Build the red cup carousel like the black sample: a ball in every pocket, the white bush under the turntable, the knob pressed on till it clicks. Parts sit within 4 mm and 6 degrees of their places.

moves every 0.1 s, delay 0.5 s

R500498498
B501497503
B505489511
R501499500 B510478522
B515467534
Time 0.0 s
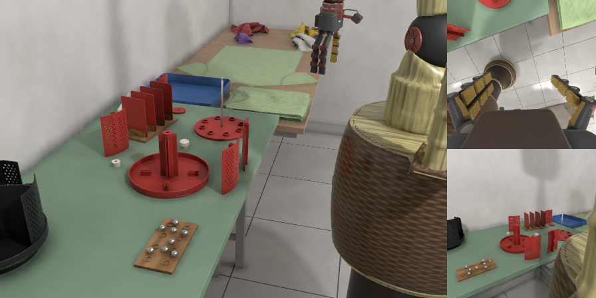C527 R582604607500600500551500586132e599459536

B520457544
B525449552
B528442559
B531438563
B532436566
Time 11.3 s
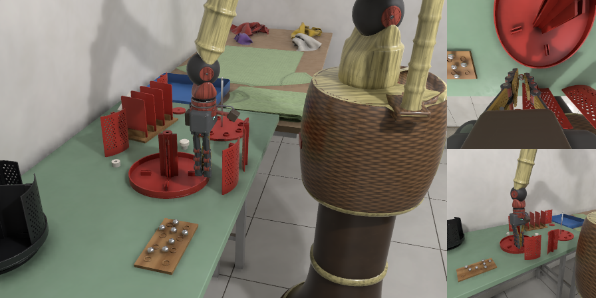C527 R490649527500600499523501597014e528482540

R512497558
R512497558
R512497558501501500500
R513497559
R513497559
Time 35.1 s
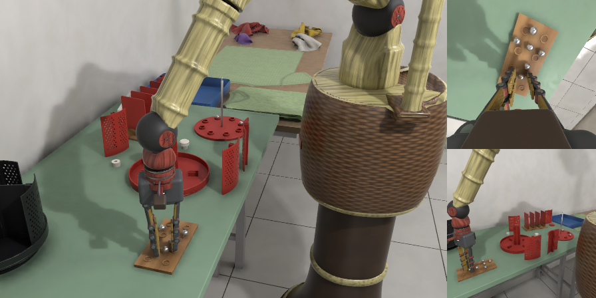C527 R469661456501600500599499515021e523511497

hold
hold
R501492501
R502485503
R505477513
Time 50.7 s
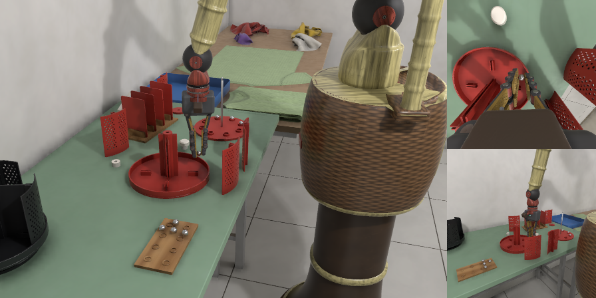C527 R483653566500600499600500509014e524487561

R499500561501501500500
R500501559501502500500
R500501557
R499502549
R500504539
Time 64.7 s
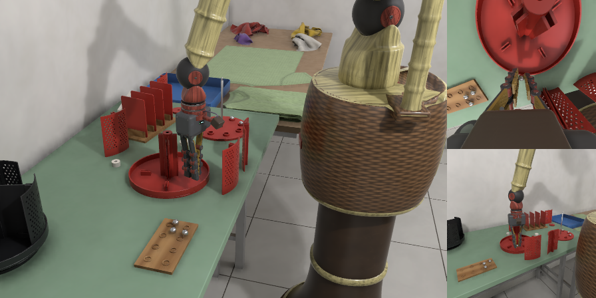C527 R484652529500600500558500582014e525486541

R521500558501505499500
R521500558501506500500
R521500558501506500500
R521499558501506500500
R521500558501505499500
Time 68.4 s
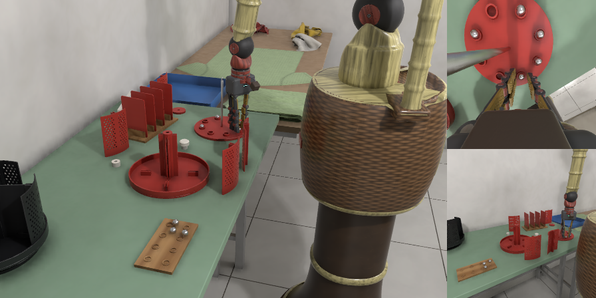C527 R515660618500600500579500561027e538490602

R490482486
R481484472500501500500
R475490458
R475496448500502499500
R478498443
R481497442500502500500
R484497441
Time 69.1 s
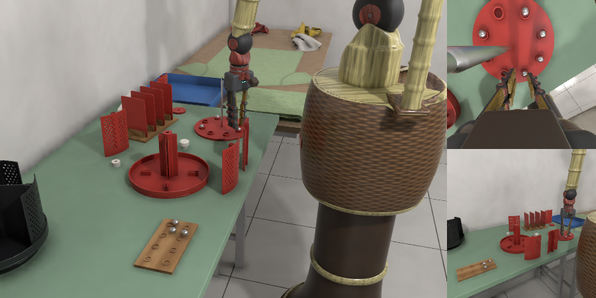C527 R510654611500600500579500561027e538485597

R484498441499502501500
R485499441499502501500
R485499441499502501500
R485498440499502501500
R486498440
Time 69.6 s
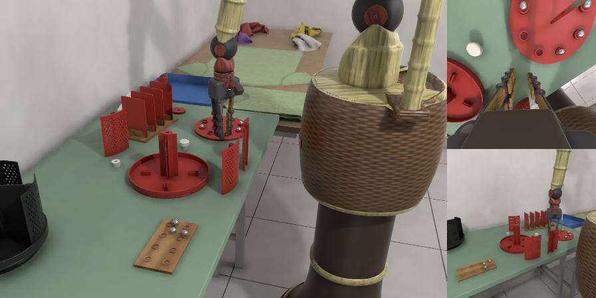C527 R500653586501600501581498559027e530484577

R486498441498502500500
R486498442498502500500
R485498442
R486499442499502500500
R486498441
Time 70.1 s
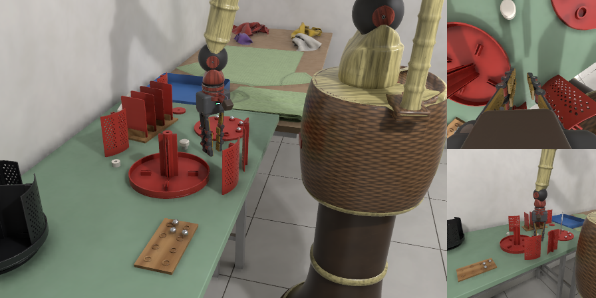C527 R492653553500600502583499556027e526484556

R486498441499502500500
R485498441498502501500
R486499442
R486498442499502500500
R485498442499502500500
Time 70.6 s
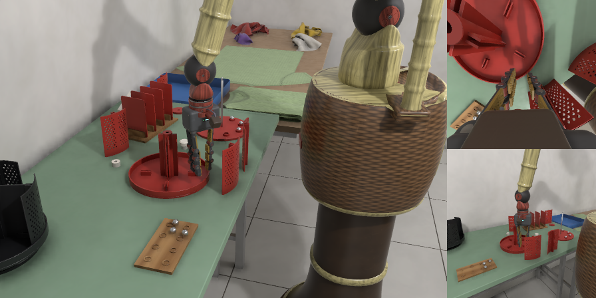C527 R485653523501600502585498553027e524487536

R485499443499502500500
R486501446
R489502453498502501500
R491503462
R494503475
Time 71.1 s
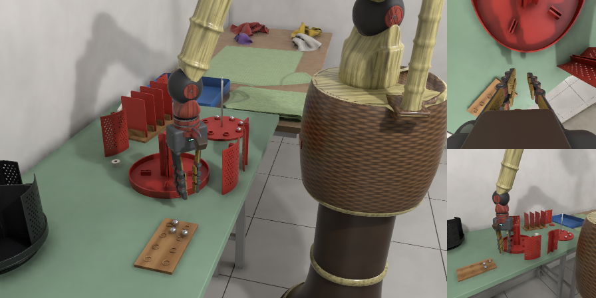C527 R477653494501600502586499550027e524492519

R497503486499500500500
R499501494
hold
hold
hold
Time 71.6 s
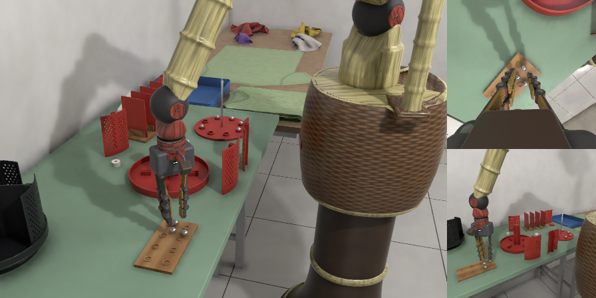C527 R472655474500600501587499549027e524499507

hold
hold
R501498502
R501498503
hold
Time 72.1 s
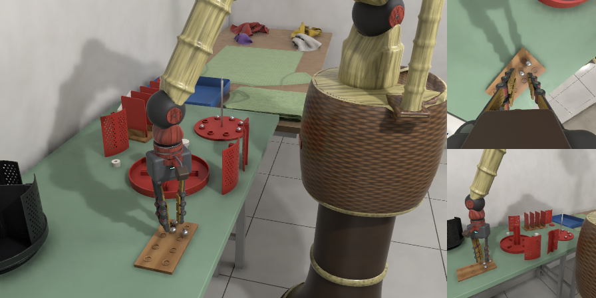C527 R472655473501600500587499549027e523500507

hold
hold
R502504501
R502510501500500500482
R502514501
R501512501
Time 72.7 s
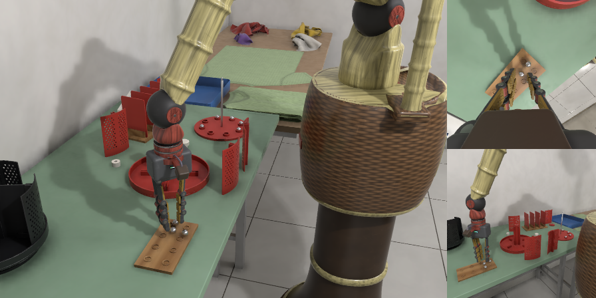C527 R472655474501600500587499548027e523500507

R502507501
R501501501
hold
hold
hold
R501498501500500500494
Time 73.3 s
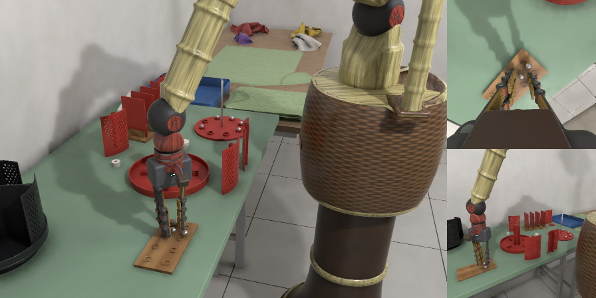C527 R472661474501600500587499548019e521505506

hold
R501498501
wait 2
R501492501
R502485503
R504478515500501501500
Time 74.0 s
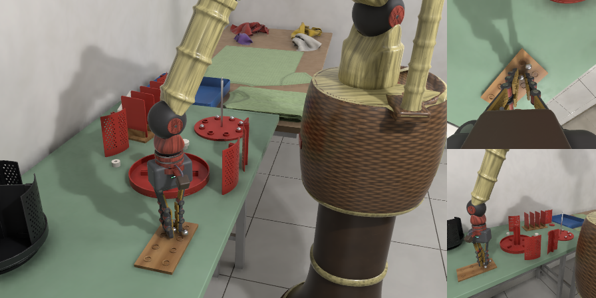C527 R472661474501600500587499548014e521505506

R509477531500501500500
R513481547500501500500
R514488556
R515495561500501499500
R515497560501502499500
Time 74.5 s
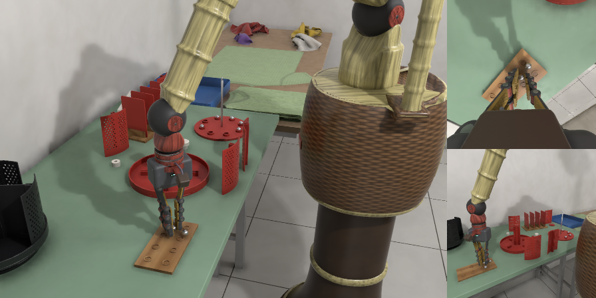C527 R472658474500600500587500548013e523501507

R515498560
R516498560501501500500
R516499561501501500500
R516499560
R515500560501501500500
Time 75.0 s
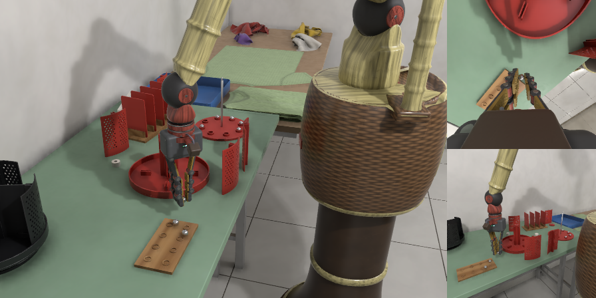C527 R478652499500600499588500547013e524490523

R515500560501501500500
R516500561501502500500
R515499560
R516499560501501500500
R515500560501501500500
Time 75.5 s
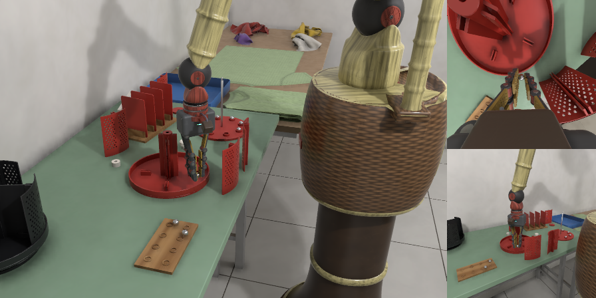C527 R485652529501600499589500545013e525486541

R515500561
R515500561501501500500
R515500561501502499500
R515500560
R514501560501501500500
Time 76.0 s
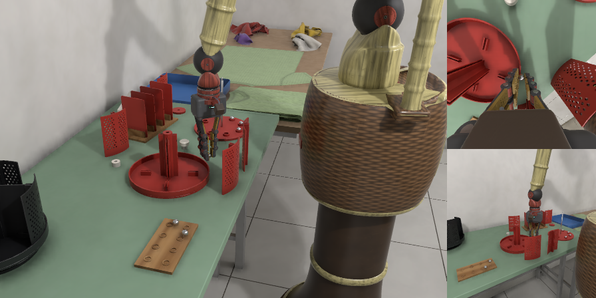C527 R493653561500600499590500543013e527484561

R514502557501501500500
R512503550
R510504540
R506505527502501500500
R503505516
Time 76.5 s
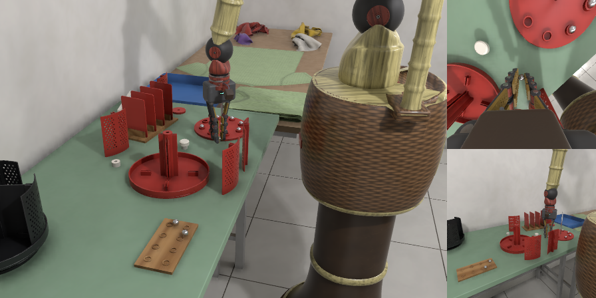C527 R499653588501600499591500541013e531485582

R501502506
hold
R501498499
hold
hold
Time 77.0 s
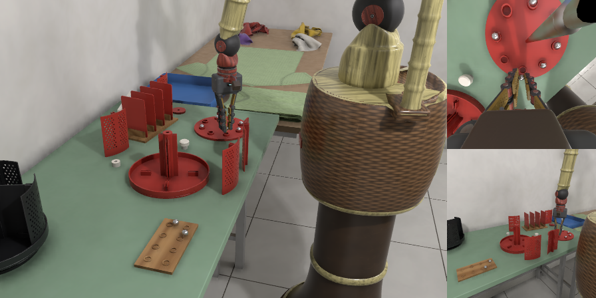C527 R504656609500600499592500539013e534488594

hold
hold
R500499498
hold
hold
R501498498
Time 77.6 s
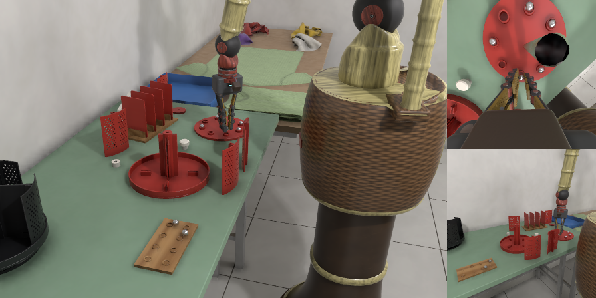C527 R504656610500600500592500539013e534488594

hold
R501498499
R501500500
R501503500
R501505499
R501506499
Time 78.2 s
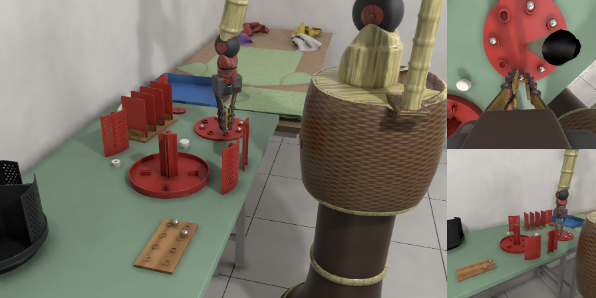C527 R504657609500600500592500539013e534488594

R500504499500500500514
hold
hold
hold
hold
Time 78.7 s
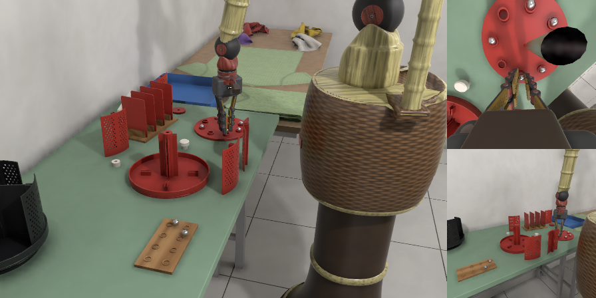C527 R504659609501600500592499539013e533490594

R501499499
hold
hold
hold
hold
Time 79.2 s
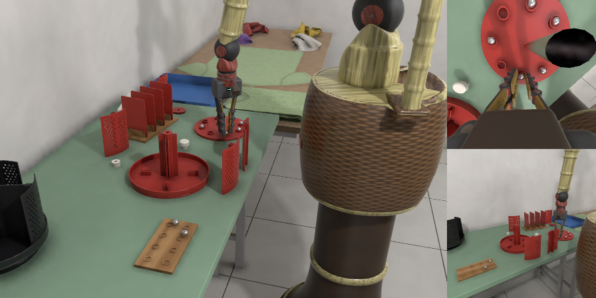C527 R504659609501600500592499539027e532491595

R501492499
R500487497
R493483488
R487484475
R481488460
R481494450500501500500
R485498444
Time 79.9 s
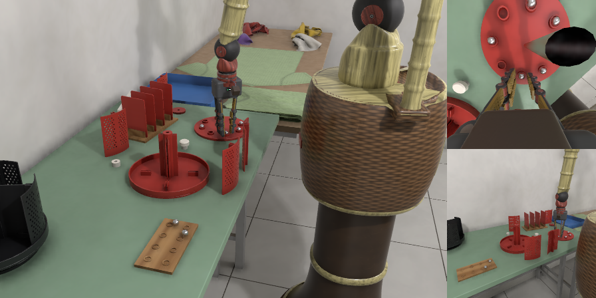C527 R504658609501600500592500539027e533489594

R488498443
R491498443499501500500
R492498443
R493498443499501501500
R493498443499501501500
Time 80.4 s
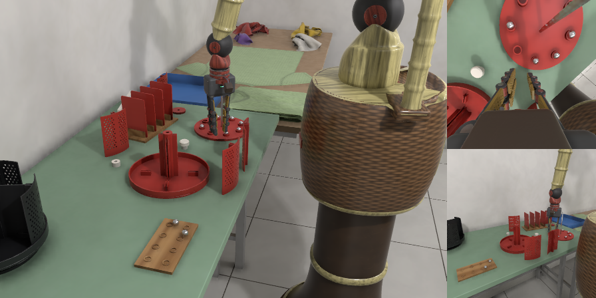C527 R496653593501600501592499538027e529486579

R493498443
R493499443
R493499443499501500500
R493498444
R493498444498501500500
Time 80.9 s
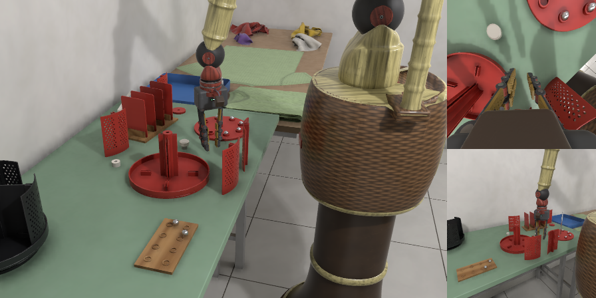C527 R491653562501600501593499537027e526485560

R494498444498501500500
R494498444
R493498443499501501500
R493499443
R493499444499501500500
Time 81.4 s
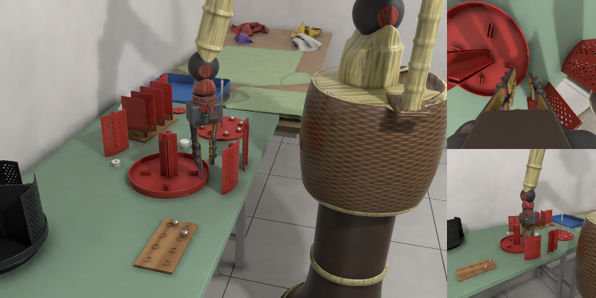C527 R487653533501600501593499536027e525486541

R493498444
R493498444498501500500
R494500446
R494501449499501500500
R495502456
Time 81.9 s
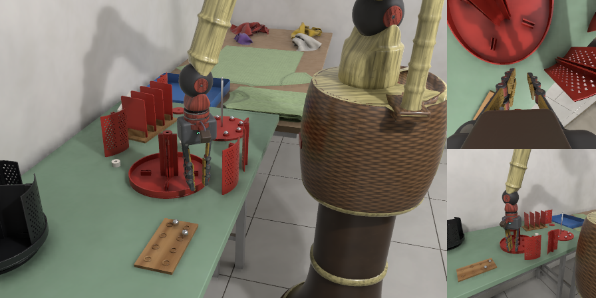C527 R484653504500600502594499534027e526490523

R496502465499501500500
R498503478
R499503487
hold
R500499499
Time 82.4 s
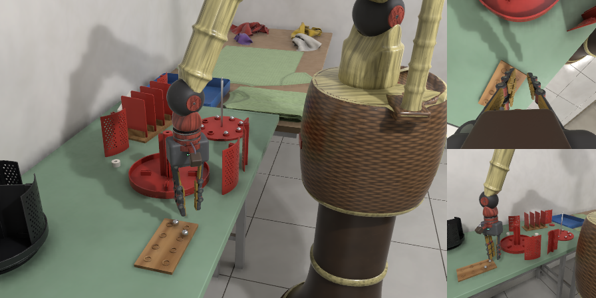C527 R480653478501600501594499533027e527495508

hold
hold
hold
hold
R501498502
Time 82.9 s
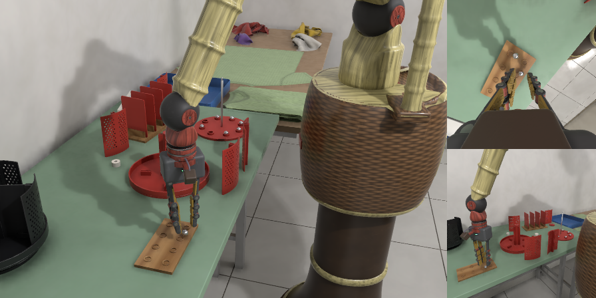C527 R479655471501600501595499533027e527498505

hold
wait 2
R501504502
R501510502500500501482
R502514502
R501512500
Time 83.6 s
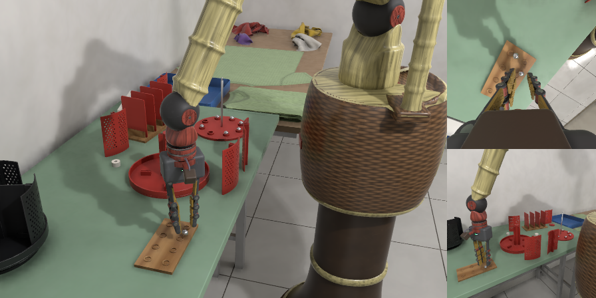C527 R479655471501600500595499532027e527498505

R501507501
hold
hold
R501497501500500500494
hold
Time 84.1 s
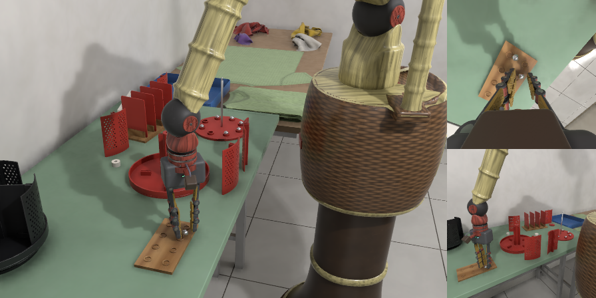C527 R479661471500600500595500532022e525502504

R501498500500500500494
hold
hold
hold
R501492501
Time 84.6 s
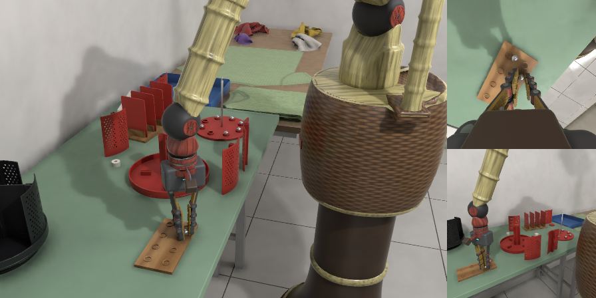C527 R479661471500600501595500533013e525503504

R501486503
R502479513
R504478527
R505481543
R506487553
R506493558
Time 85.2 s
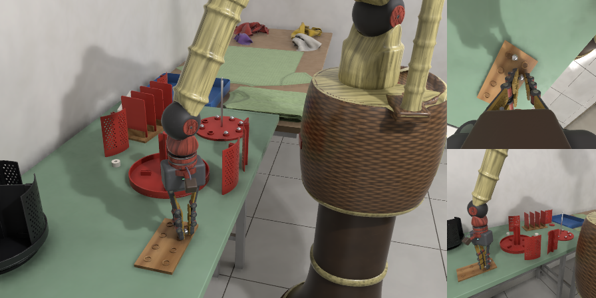C527 R479659471500600500595500532013e526501504

R505496558
R506498557
R506498557501501500500
R507499558
R505499559
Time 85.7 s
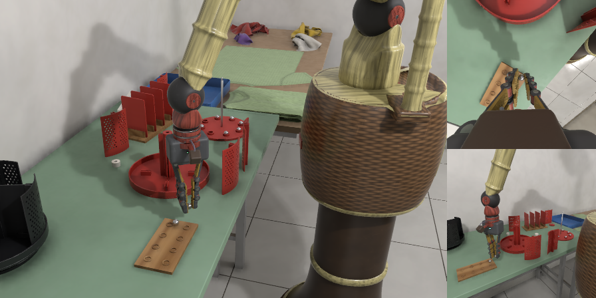C527 R481652492500600500595500532013e527491517

R506500559
R506500558
R506499558
R505499558
R505499558
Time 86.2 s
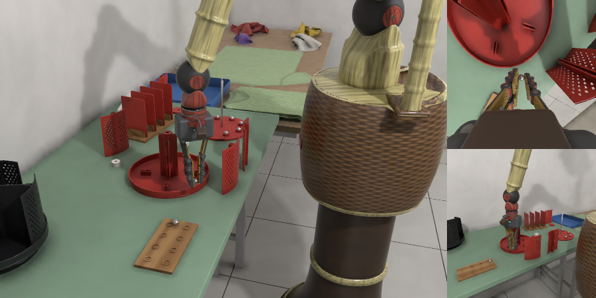C527 R483652523500600499595500531013e525487534

R506500558
R506500558
R506500559
R506500559
R505500559
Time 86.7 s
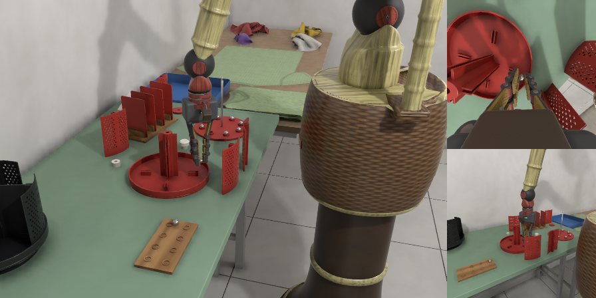C527 R485652549500600499595500532013e525486552

R505500558
R505500558
R506501557
R505502554501501500500
R504504546
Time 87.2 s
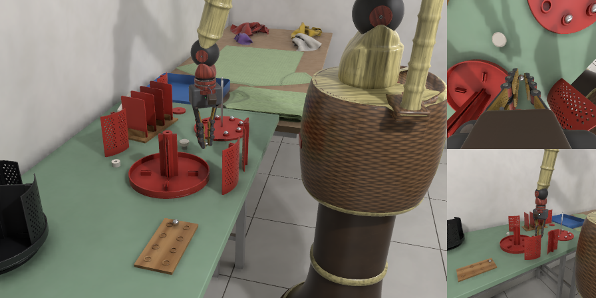C527 R488653578500600499595500532013e526486571

R503504536
R502504524
R501504514
hold
hold
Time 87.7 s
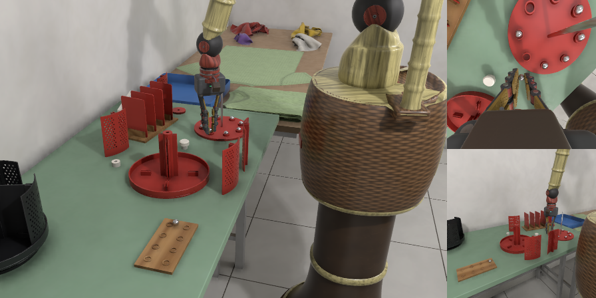C527 R490654605500600499595500531013e529489589

hold
hold
hold
R501499500
hold
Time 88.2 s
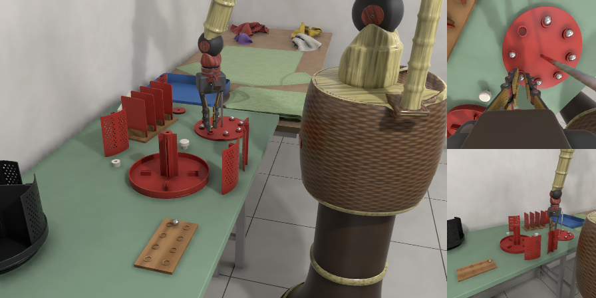C527 R490656612500600500595500531013e529491593

R501499498
hold
hold
hold
R501501500
R500504500
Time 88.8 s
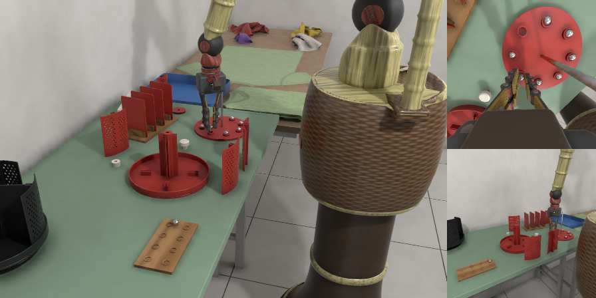C527 R490656612500600500595500531013e529492593

R500507499
R500506499500500500514
R501503499
hold
hold
hold
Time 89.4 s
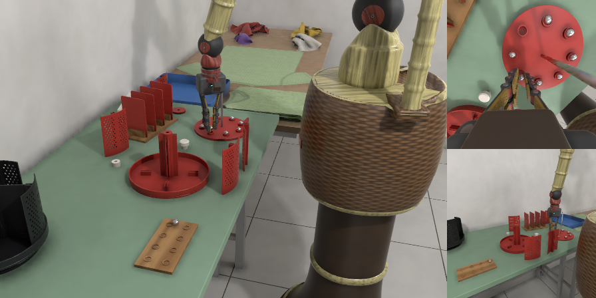C527 R490658612500600500595500531013e528493594

hold
hold
hold
hold
hold
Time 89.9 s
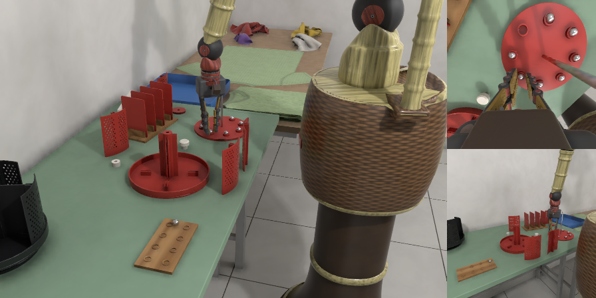C527 R490660612501600500595500531027e528494594

R501498499
R501497499
hold
R501498499
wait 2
R501492499
R501487496
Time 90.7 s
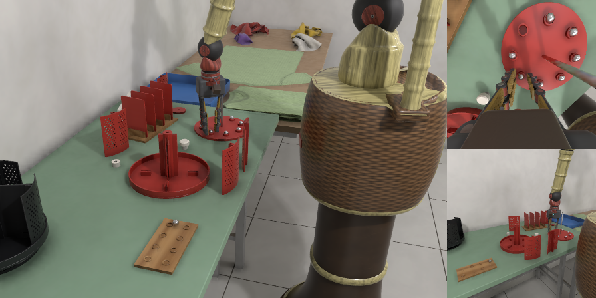C527 R490659612501600500595500531027e528494594

R500484483
R500486467
R499490452
R498493445
R499496441
R499497441
R499498441499499500500
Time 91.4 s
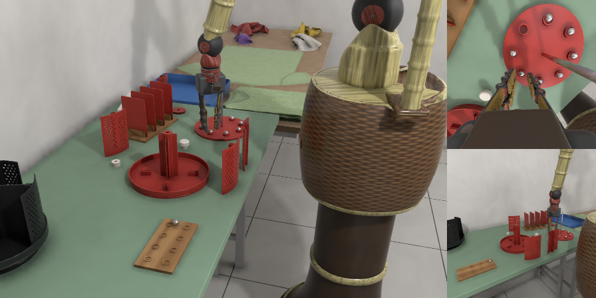C527 R490655606500600500595500531027e529490589

R498498442
R497498442
R495498442
R494498442
R494498442
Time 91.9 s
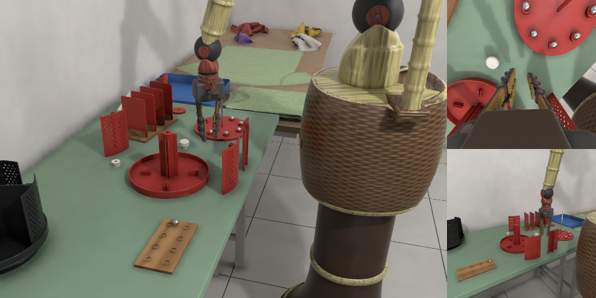C527 R489653581501600501595499531027e527486571

R493498443
R492498443
R491498444
R490498444
R489498444
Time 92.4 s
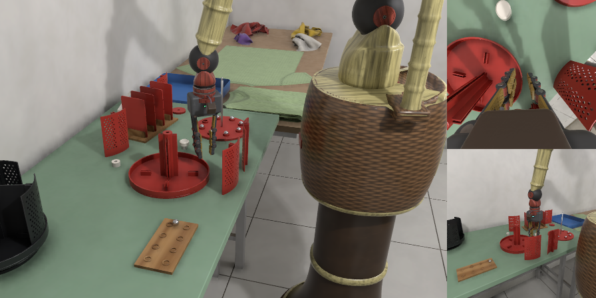C527 R487653549501600501595499531027e525486551

R488498444
R487498444
R487499444499499500500
R487500445
R488501449
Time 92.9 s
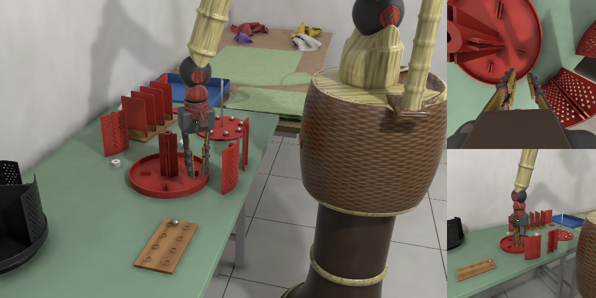C527 R483652523501600501595499531027e525488533

R490502456
R492502465
R496503478
R497503487
hold
